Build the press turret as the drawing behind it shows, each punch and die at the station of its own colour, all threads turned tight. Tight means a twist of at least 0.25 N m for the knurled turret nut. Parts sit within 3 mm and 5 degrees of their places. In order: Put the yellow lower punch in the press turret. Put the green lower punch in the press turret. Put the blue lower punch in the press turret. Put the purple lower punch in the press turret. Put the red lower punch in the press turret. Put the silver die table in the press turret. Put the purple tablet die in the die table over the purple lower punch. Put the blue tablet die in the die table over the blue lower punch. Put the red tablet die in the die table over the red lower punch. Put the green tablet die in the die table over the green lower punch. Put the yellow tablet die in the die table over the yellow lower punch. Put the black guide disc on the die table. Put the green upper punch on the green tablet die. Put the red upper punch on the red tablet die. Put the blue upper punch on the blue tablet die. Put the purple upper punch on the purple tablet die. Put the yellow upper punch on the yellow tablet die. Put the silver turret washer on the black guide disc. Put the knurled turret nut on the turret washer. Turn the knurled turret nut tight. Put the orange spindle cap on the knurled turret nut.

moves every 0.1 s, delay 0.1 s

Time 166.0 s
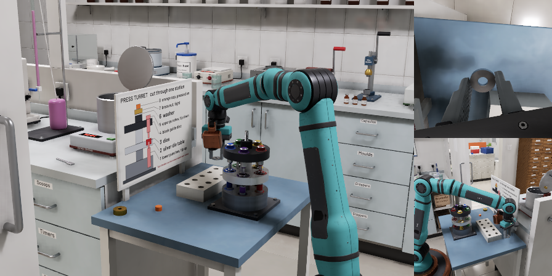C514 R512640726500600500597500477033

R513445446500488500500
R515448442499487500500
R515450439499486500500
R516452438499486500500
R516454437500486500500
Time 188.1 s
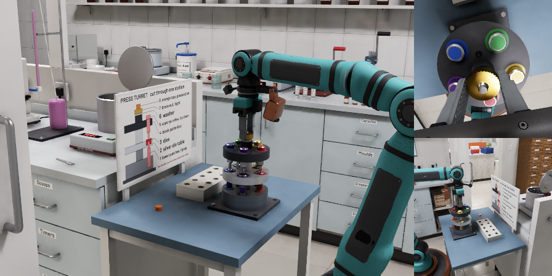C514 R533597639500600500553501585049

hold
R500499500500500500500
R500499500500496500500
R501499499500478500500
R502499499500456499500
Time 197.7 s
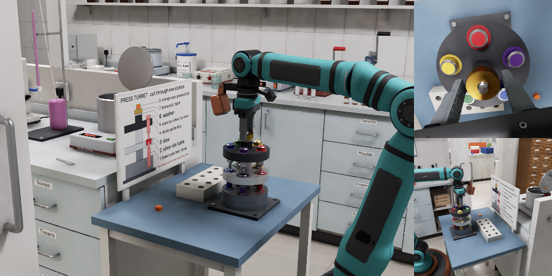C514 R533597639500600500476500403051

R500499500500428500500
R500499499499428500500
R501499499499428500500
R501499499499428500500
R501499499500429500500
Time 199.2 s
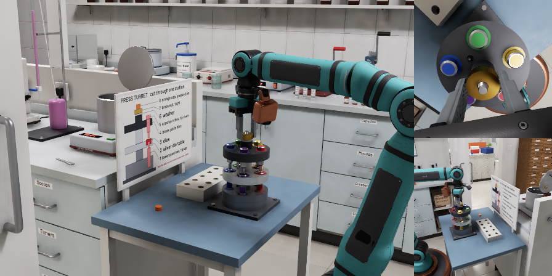C514 R533597639500600500588500547041

R501499499500516500500
R501499499500538500500
R501499499500557500500
R501499499500567500500
R501499499500570500500
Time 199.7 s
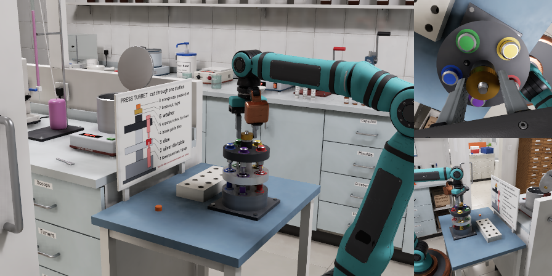C514 R533597639500600500600500498041

R501500499500571500500
R501500499500572500500
R501500499500572500500
R501500499500572500500
R501500499500572500500
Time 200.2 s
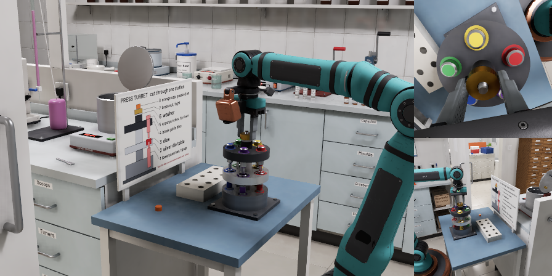C514 R533597639500600500560500420041

R501499499500572500500
R501499499500572500500
R501499499500571500500
R501499499500571500500
R501500499500572500500
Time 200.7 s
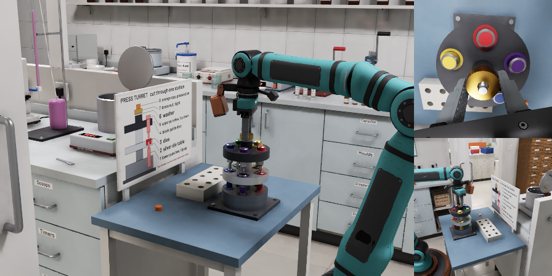C514 R533597639500600500465500406041

R501500499500572500500
R501500499500572500500
R501500499500572500500
R501500499500572500500
R501499499500572500500
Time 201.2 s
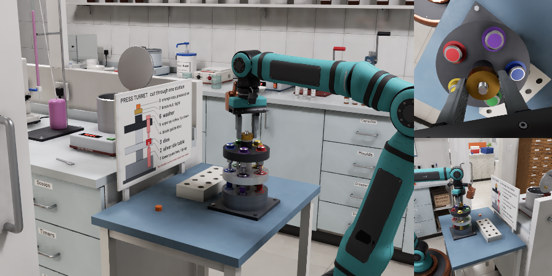C514 R533597639500600500401500490041

R501499499500571500500
R501499499500571500500
R501499499500571500500
R501500499500572500500
R501500499500572500500
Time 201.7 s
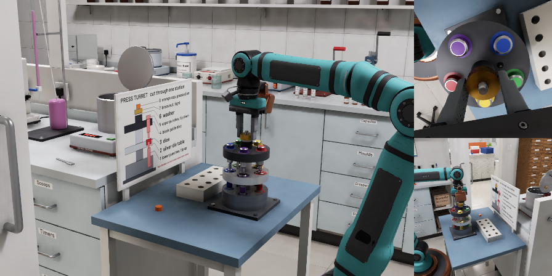C514 R533597639500600500430500572041

R501500499500572500500
R501500499500572500500
R501500499500572500500
R501499499500567500500
R501499499500547500500
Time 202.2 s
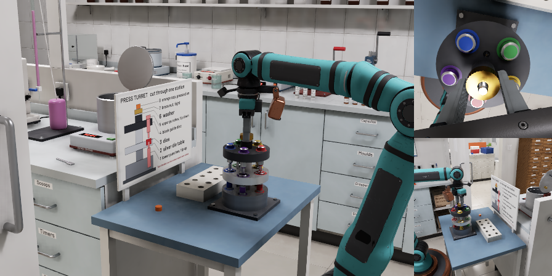C514 R533597639500600500524500597041

hold
R501499499500510500500
hold
hold
hold
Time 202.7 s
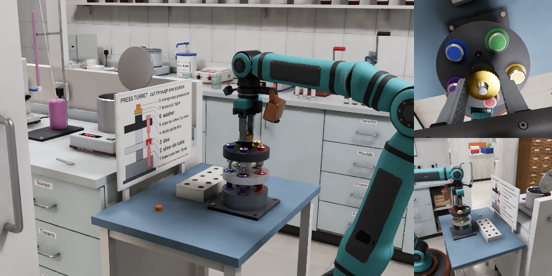C514 R533597639500600500553500585041

R501499499500500500510
hold
hold
hold
R500499500500499500500
R500499499500485500500
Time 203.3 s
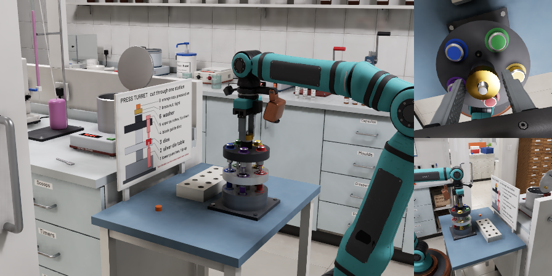C514 R533597639500600500553500585051

R501499499501463500500
R501499499501443500500
R501499499501432500500
R501499499500428500500
R501499499500426500500
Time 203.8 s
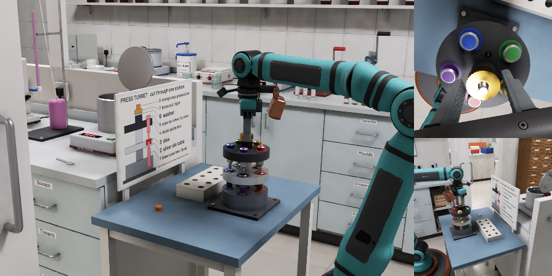C514 R533597639500600500495500600051

R501499499500426500500
R501499499500426500500
R501499499501426500500
R501499499501426500500
R501499499500426500500
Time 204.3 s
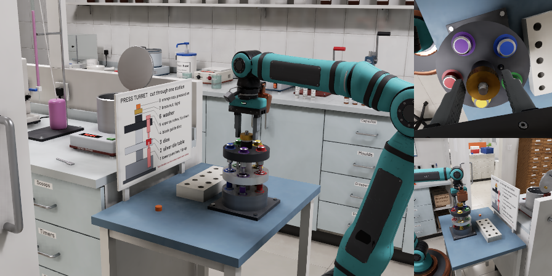C514 R533598639500600500407500537051

R500499499500426500500
R500499500500426500500
R501499499500426500500
R501499499500426500500
R501499499500426500500
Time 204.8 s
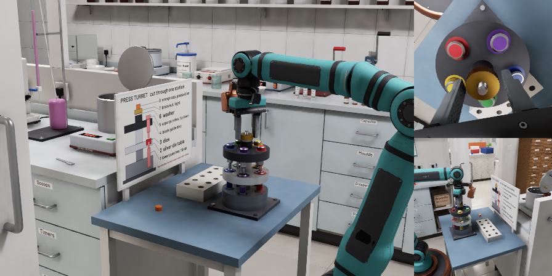C514 R533597639500600500421500438051

R501499499499428500500
R501499500499445500500
R501499499500467501460
R501499499500486501460
R501499499500496500460
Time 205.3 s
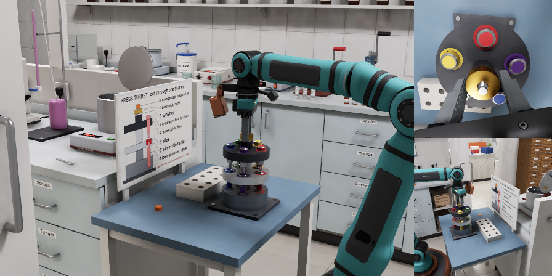C514 R533598639500600500478500402041

R501499499500500500490
R501499499500502500490
R501499499500519500490
R501499499500541500500
R501499499500560500500
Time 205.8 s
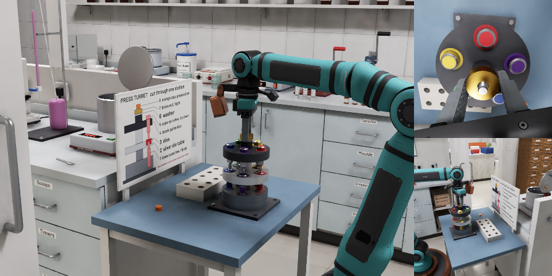C514 R533598639500600500464500407041

R501499499500570500500
R501499499500573500500
R501499499500574500500
R501499499500574500500
R501499499500574500500
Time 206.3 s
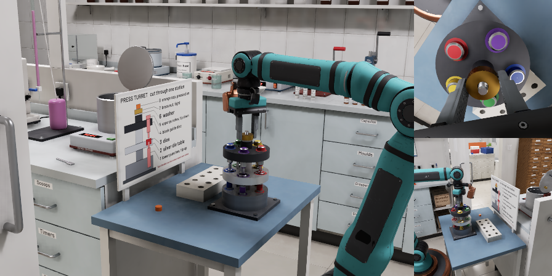C514 R533598639500600500405500470041

R501499499500573500500
R501499499500573500500
R501499499500574500500
R501499499500575500500
R501499499500569500500
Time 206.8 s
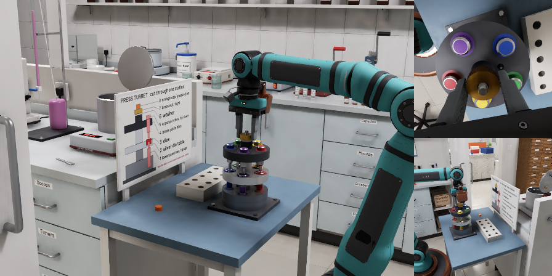C514 R533598639500600500424500565042

R501499499500548500500
R501499499500527500500
hold
hold
hold
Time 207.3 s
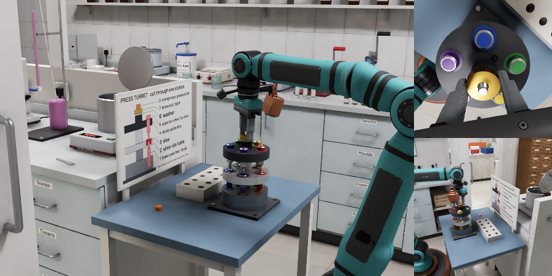C514 R533598639500600500467500594041

R501499499500501500510
hold
hold
hold
hold
R501491499
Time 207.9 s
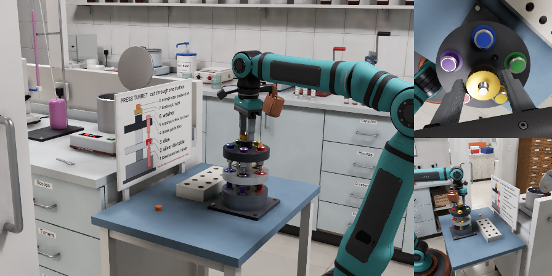C514 R533598639500600500468500595051

R501480499
R494472498
R485471497
R468485495
R452503492
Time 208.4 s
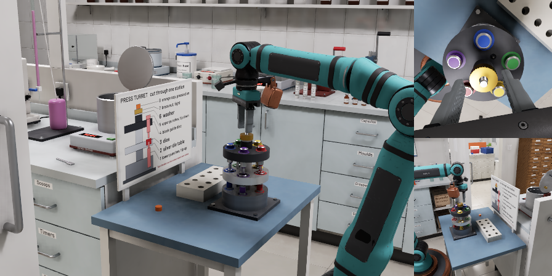C514 R530590638500600500468500595051

R441521490500499500500
R436532489
R436539489
R436543489500499500491
R438546489
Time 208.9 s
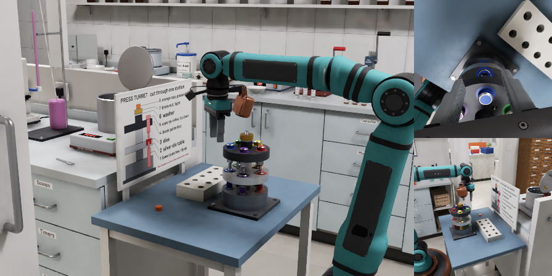C514 R504601635501600500467500594050

R439548489500498501500
R440550489
R441551490
R443553490500499501500
R445554491
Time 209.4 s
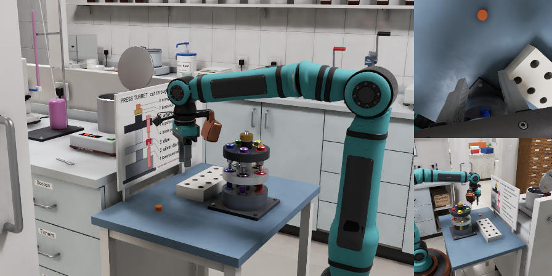C514 R479621631501600501465500594042

R452555492500499500500
R461553493
R473546495
R485536497500499501500
R493522499
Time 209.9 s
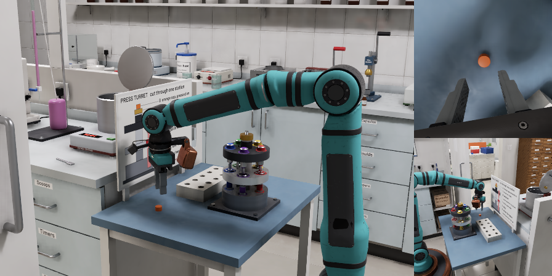C514 R464642629501600501464500593042

hold
R500503500
hold
R501500500
hold
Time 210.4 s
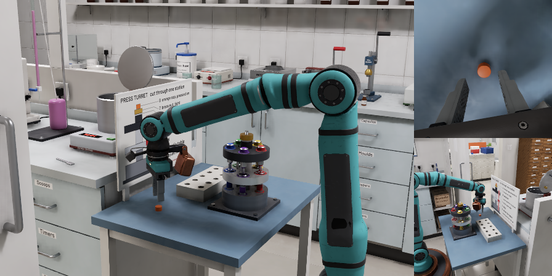C514 R463645629500600501464500593042

hold
R501506501499500500500
R501514501499499500500
R500520501
R500521501
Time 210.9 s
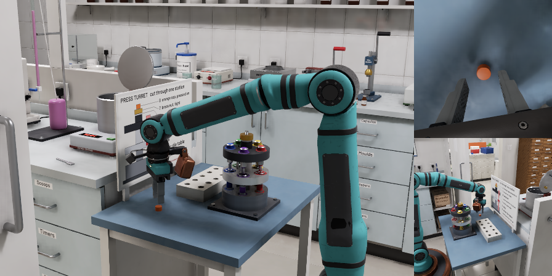C514 R463648629500600500463500593042

R501518500
R502514500
R502508500
R501503500
hold
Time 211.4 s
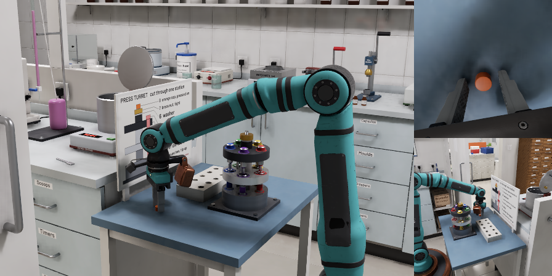C514 R463654629500600500463500593042

R501499500500500501460
R501499500500500501460
R501498500500500500460
R501498500500500500479
R501497500
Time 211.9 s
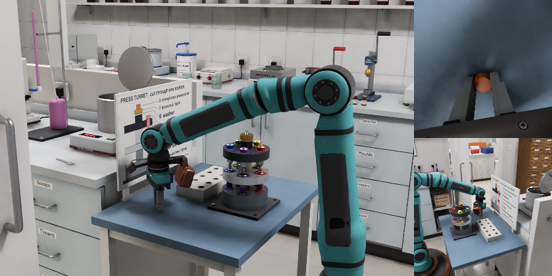C514 R463654629500600500463500593021

R501491500
R501483500
R501476500
R501473500
R501479499
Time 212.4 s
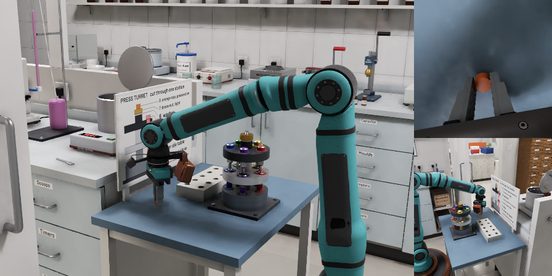C514 R463649629500600500463500593021

hold
hold
R501498500
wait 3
R503487500
R508475501
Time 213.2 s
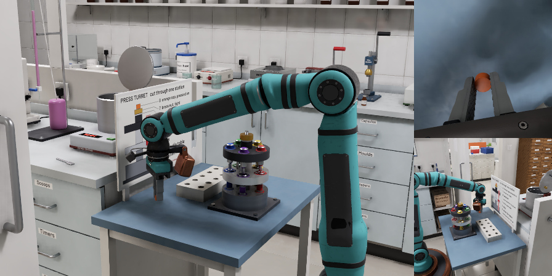C514 R463645629500600500463500593021

R518458503
R529448504
R540442506
R547441507
R552443507
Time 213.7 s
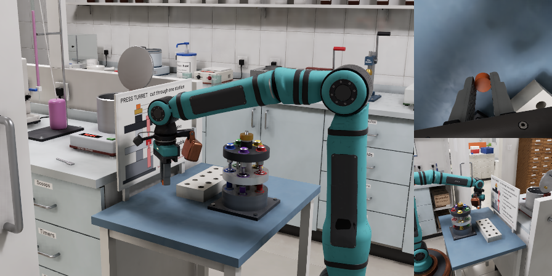C514 R472628630500600500463500593021

R554445508
R556447508
R557448508
R558450508
R559451508
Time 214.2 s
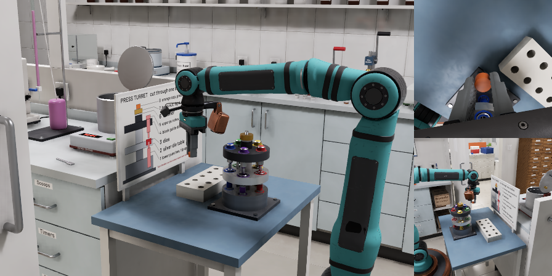C514 R492608633499600500463500593021

R560452509
R561453509
R562457509
R561463509
R555477507
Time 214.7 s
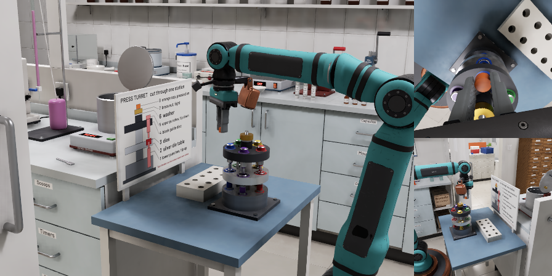C514 R518588637499600499463500593021

R546492506
R531506504
R517514502
R507513501
hold
